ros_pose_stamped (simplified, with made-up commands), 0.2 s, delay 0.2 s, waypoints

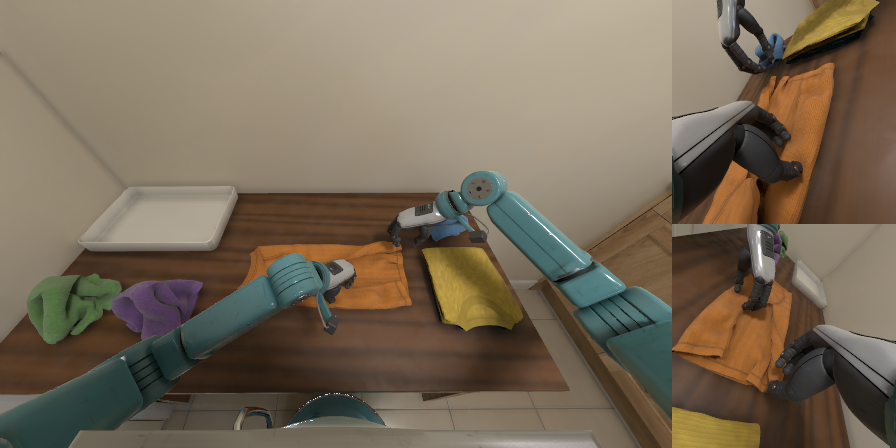R 502 -183 877, 0 0 -100, 26 97 0, 21, tips 15 29 124, 21 65 125, 4 65 125. L 392 -8 824, 0 0 -100, -77 64 0, 36, tips 15 -21 124, 21 -73 125, 4 -73 125. Base. Head 0 49. Camera 149 0 1352, 66 0 -75, 0 -100 0
right_pose: {position: {x: 0.5017, y: -0.1828, z: 0.8772}, orientation: {x: 0.132, y: 0.991, z: 0.001, w: 0.000}}
right_gripper: {position: 0.0213}
right_thumb: {thumb_x: 0.0148, thumb_y: 0.0288, thumb_z: 0.1244}
right_index: {index_x: 0.0214, index_y: 0.0652, index_z: 0.1251}
right_middle: {middle_x: 0.0040, middle_y: 0.0651, middle_z: 0.1251}
left_pose: {position: {x: 0.3919, y: -0.0083, z: 0.8243}, orientation: {x: -0.423, y: 0.906, z: -0.001, w: 0.001}}
left_gripper: {position: 0.0362}
left_thumb: {thumb_x: 0.0149, thumb_y: -0.0214, thumb_z: 0.1242}
left_index: {index_x: 0.0213, index_y: -0.0726, index_z: 0.1253}
left_middle: {middle_x: 0.0040, middle_y: -0.0726, middle_z: 0.1255}
base: {forward: 0.0000, left: 0.0000, turn_left: 0.000}
head: {pan: -0.001, tilt: 0.849}

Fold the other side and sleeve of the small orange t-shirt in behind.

right_pose: {position: {x: 0.5016, y: -0.1831, z: 0.8773}, orientation: {x: 0.134, y: 0.991, z: -0.001, w: 0.000}}
right_gripper: {position: 0.0219}
right_thumb: {thumb_x: 0.0146, thumb_y: 0.0284, thumb_z: 0.1242}
right_index: {index_x: 0.0216, index_y: 0.0660, index_z: 0.1251}
right_middle: {middle_x: 0.0040, middle_y: 0.0652, middle_z: 0.1250}
left_pose: {position: {x: 0.3919, y: -0.0083, z: 0.8203}, orientation: {x: -0.420, y: 0.907, z: -0.001, w: 0.003}}
left_gripper: {position: 0.0365}
left_thumb: {thumb_x: 0.0150, thumb_y: -0.0207, thumb_z: 0.1243}
left_index: {index_x: 0.0213, index_y: -0.0727, index_z: 0.1253}
left_middle: {middle_x: 0.0041, middle_y: -0.0730, middle_z: 0.1254}
base: {forward: -0.0007, left: -0.0001, turn_left: 0.000}
head: {pan: 0.001, tilt: 0.850}
